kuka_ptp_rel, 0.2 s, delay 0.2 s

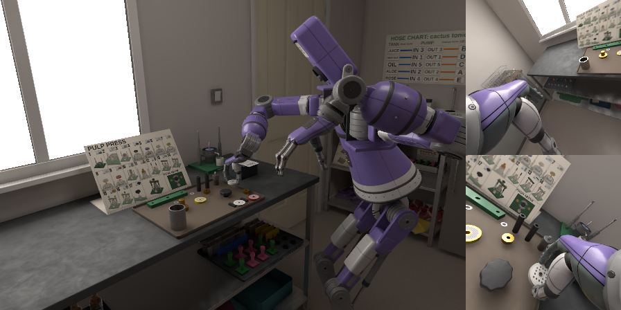R joints 113 37 -112 111 -131 92 -50, 503 -180 52, 1 -1 -100, 66 -75 2, 43, tips 15 14 125, 24 72 125, 6 72 125, -10 41 60. L joints 114 114 -60 123 96 -78 17, 329 452 322, 0 0 -100, -100 -9 0, 96, tips 15 12 123, 21 -106 124, 4 -106 125, -13 -107 122. Torso joints 434. Base. Camera 517 1264 611, -1 -96 -29, -100 2 -3

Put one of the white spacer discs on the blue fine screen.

R: PTP_REL {A1 0.89, A2 0.38, A3 0.63, A4 0.63, A5 0.91, A6 0.72, A7 -0.53}
R: GRIP(28.4)
